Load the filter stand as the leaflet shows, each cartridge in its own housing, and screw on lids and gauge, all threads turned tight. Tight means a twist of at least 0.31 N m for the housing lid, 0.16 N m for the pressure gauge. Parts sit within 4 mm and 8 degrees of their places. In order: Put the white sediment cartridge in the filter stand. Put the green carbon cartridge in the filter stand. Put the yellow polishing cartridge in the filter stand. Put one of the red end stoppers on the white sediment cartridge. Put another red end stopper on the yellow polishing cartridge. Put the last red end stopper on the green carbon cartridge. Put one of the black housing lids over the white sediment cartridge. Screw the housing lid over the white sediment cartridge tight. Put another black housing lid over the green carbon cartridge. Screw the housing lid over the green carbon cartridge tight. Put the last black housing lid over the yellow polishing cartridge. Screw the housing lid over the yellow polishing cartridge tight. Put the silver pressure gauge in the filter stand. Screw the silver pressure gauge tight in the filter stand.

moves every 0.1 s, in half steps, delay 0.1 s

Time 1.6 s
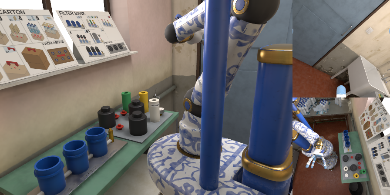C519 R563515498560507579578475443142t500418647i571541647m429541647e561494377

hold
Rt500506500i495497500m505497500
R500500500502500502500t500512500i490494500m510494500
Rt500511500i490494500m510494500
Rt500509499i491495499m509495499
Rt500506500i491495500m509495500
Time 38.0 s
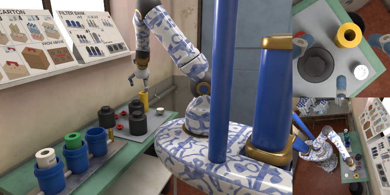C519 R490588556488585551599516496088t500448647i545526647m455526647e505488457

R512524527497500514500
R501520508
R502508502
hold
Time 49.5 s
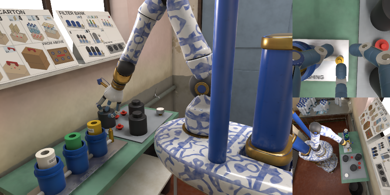C519 R450597480455586523579527555028t500478647i519511647m480512647e522476446

R522534576487528491500t500504499i494497498m506496498
R517532568483524485500t500508498i490494496m510494496e428526478
R512526553483520481500t500511496i486492493m514492493e424532474
R512526547482516476500t500496502i505503503m496502503e423540482
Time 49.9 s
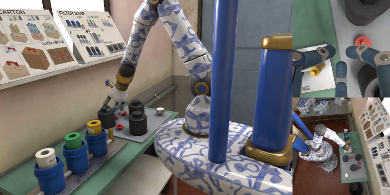C519 R454604496464591522590527535014t500484645i512507644m487508644e513481449

R511528541480514474500i510506505m491505505e424548492
R507530535480512472500e429554504
R506530529482508472500
R504530520484506475500
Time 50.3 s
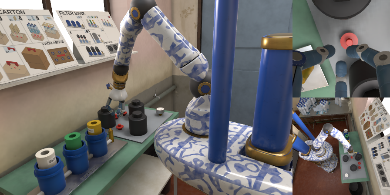C519 R457610504484598511597514522021t500480647i516509646m484509646e497491448

R503528512485506481500
R500526504491504487500
R500524502494502494500
hold
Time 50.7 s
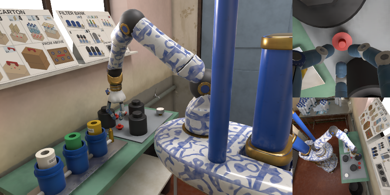C519 R458616507499600501598501518024t500480647i517510647m483510647e488501452

R500504500500500500500
hold
hold
R502514502
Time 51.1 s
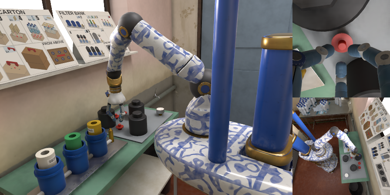C519 R458618507500600500599500517024t500480647i517510647m483510647e487502452

R504528502
R502534500
R502530500
R502522500
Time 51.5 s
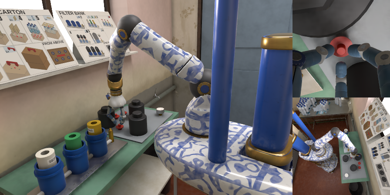C519 R459623507500600500598500517024t500480647i517510647m483510647e486505454

R500518500
hold
R500502500
hold
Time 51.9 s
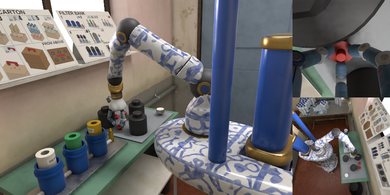C519 R459627507500600500599500517024t500480647i517510647m483510646e485507455

hold
Rt500503500i498499500m502499500
Rt500506500i496498500m504498500
Rt500501499
Rt500500499i496497500m504498500
Ri496497500m504498500
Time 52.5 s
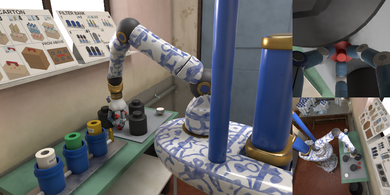C519 R459627507500600500598500517018t500481648i514509647m486508646e485507455

Ri498499500
Rt500504499i497499499m502499499
Rt500509497i491495495m508496495
Rt500512494i485492491m514492491
Rt500510495i484491491m515492491
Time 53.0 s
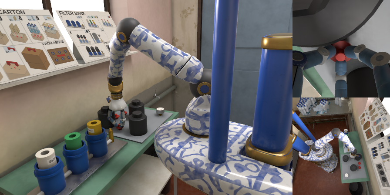C519 R459627507500600500599500517013t500484646i512507646m488506646e485507455

R500498500i485492491
R500484500
R500468500m514494492
R500450498500496500500
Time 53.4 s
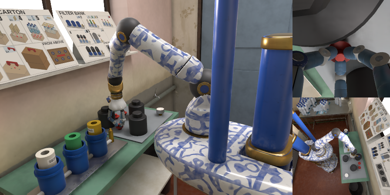C519 R459626507500600500599500517010t500485645i511506646m489505645e485506455

R498434494500494500500
R493418483500490500500
R486408469500486498500
R480408452500484498500
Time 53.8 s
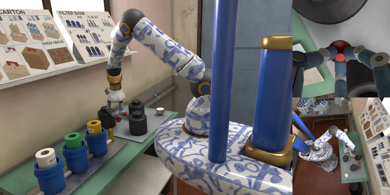C519 R458612506499600500598501522010t500485645i511506646m489505645e490498450

R473414438498482498500
R466428423498478498500
R461442413500476500500
R457456404500476500500
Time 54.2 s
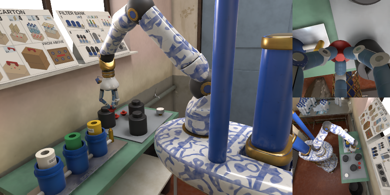C519 R453594493500600500594500535010t500485645i511506646m489505645e497489439

R456466400498476498500
R454476398498476498500
R454480398498474500500
R454484396498474500500i487491492m515494492
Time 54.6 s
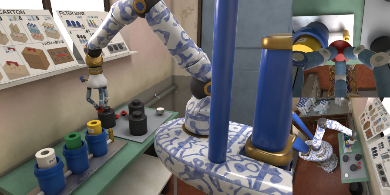C519 R443586472500600501586500552010t500485645i511506646m489505645e502485430

R454484398500474500500
R454484396500474500500
R454484398498474500500
R456484398498476500500
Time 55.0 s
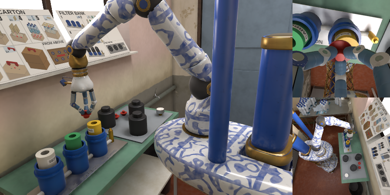C519 R434582450500600501574499567010t500485645i511506646m489505645e502485422

R456484398500476500500
R454486396500476502500
R454490396498478502500
R456494398498482500500
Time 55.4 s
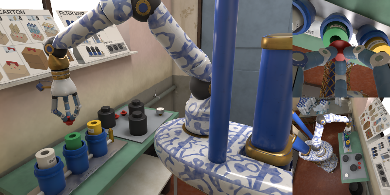C519 R424579427500600501560499580010t500485645i511506646m489505645e499488415

R458502402498484500500
R463514415500486500500
R471526434500490502500
R481534458498494502500
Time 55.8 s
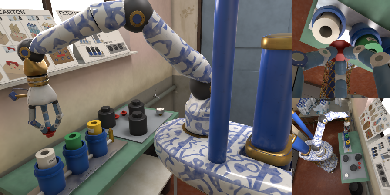C519 R415579407501600501550499587010t500485645i511506646m489505645e493496408

R491534481498496502500
R496522496
hold
hold
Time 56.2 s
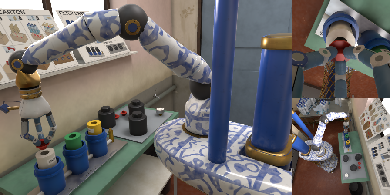C519 R412586401500600500547500588010t500485645i511506646m489505645e490500406

hold
hold
R502510502
R502520502
R500526502e495512492
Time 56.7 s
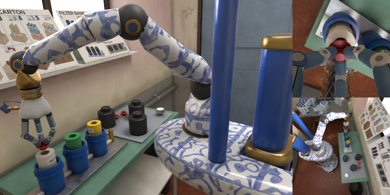C519 R412587401500600500547500588010t500485645i511506646m489505645e490500406

R500524502
R500520500
R500516500
R500510500i486492491m515495492
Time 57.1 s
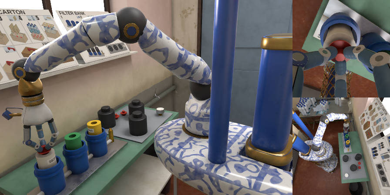C519 R412592401500600500547500588010t500485645i511506646m489505645e489502404

hold
hold
Rt500507497i489494494m511496494
Rt500502499i496498498m504499498
Rt500499500i501500500m499500500
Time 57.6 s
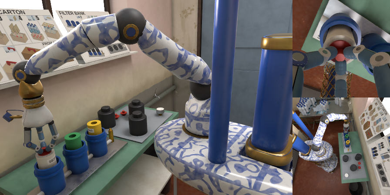C519 R412593401500600500547500588010t500485645i511506646m489505645e489502404

Rt500499500i501500500m499501500
Rt500498500i501501500m499501500
Rt500498500i501501500m499501500
hold
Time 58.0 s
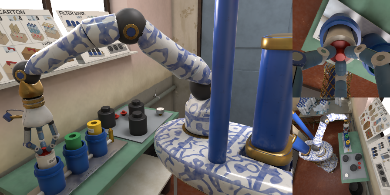C519 R412593401500600500547500588015t500482646i513507646m487507646e489502404

Ri503501500m497502500
R500498500i503502500m497502500
R502484500502500502500t500499501i503502501m497502501
R502468502501500508500i502502500m498502501
R506460506505502518500
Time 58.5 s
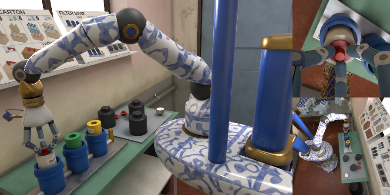C519 R412592401499600501547500588021t500481646i516509646m484508646e489502404

R509462515508506529500m499501500
R514468531511508537500i501500500
R520472548513510543500
R525480564514512545500
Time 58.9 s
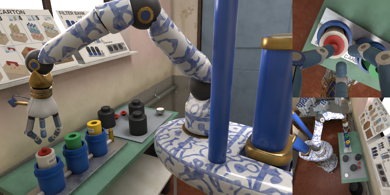C519 R413585405480598506550505587023t500480647i517510646m483510646e501491403

R530490577514516545500
R531500589513520535500
R534506599510522523500
R534510607505526510500
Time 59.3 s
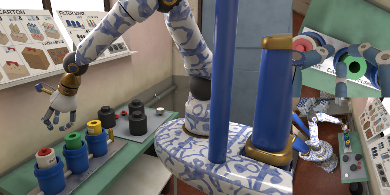C519 R419582422453586519557514581024t500480647i518510646m483510646e515482403

R531514609500528502500
R532518607498530500500
R532518605498530500500
R532516605498532500500
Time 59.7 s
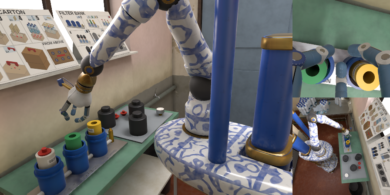C519 R426585445453584529571516569024t500480647i518510646m483510646e515481406

R532518605498532500500
R532518605498532502500
R532518605498534504500
R532516605498534504500
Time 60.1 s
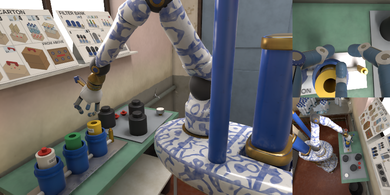C519 R433589467461584537585518550024t500480647i518510646m483510646e510482412

R534518607498534504500
R534518607500532504500
R532516605500532506500
R532516603500532506500
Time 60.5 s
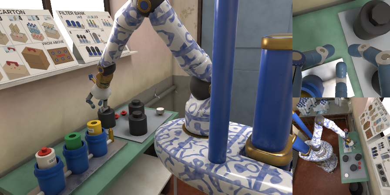C519 R440593490468584544594521527024t500480647i518510646m483510646e503485421

R532516603502532506500
R534518605502530506500
R532518605502528506500
R532518605502528506500
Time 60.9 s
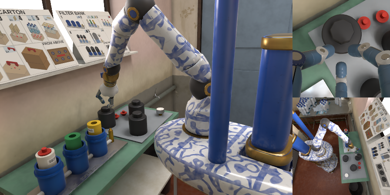C519 R447597513476583551597526504024t500480647i518510646m483510646e496490432

R532522603500528504500
R532526603492526501500e485532585
R530532601480524498500e496536602
R527534592468520493500
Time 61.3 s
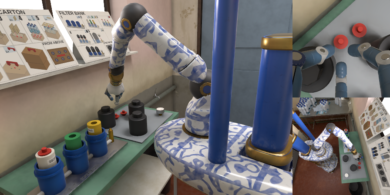C519 R453602535485584553595528484024t500480647i518510646m483510646e491497447

R522538576458514493500
R517540560454512492500
R514542545454510492500
R508540529458506495500
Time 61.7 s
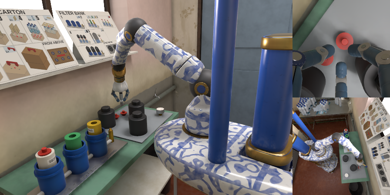C519 R459610552495596528593515465024t500480647i518510646m483510646e491509470

R505536516466504497500
R503532508476504498500
R500528502486502499500
R498518500494500500500
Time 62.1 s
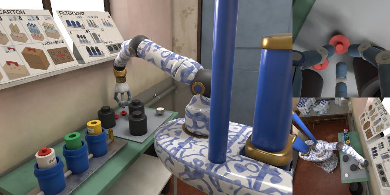C519 R460618555500600503591501459024t500480647i518510646m483510646e493525486

hold
hold
hold
hold
R500510498
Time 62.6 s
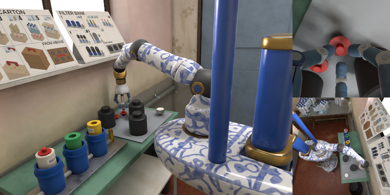C519 R460621555500600500591500459024t500480647i518510646m483510646e493528487

R498520496
R498524496
R498520498
R500516500
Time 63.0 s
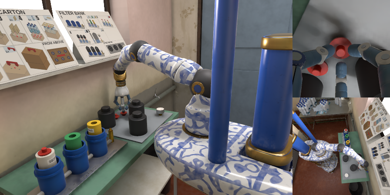C519 R459624555500600500591500459024t500480647i518510646m483510646e493530487

R500512500
R500506500
R500502500
hold
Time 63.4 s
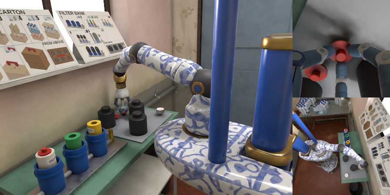C519 R459627555500600500591500459024t500480646i518510646m483510646e493531488

Rt500499500
Rm499500501
Rt500502500i498499500m501499500
Rt500504500i496498500m503498500
Rt500504500
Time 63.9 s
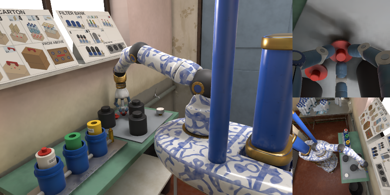C519 R459627555500600500591500459022t500481646i517509646m484509646e493531488

Rt500504500i496498500m503498500
Rt500504500i496498500m503498500
Rt500504500i496498500m503498500
Rt500499500i501500500m503498500
Rt500502499i497498498m502499499
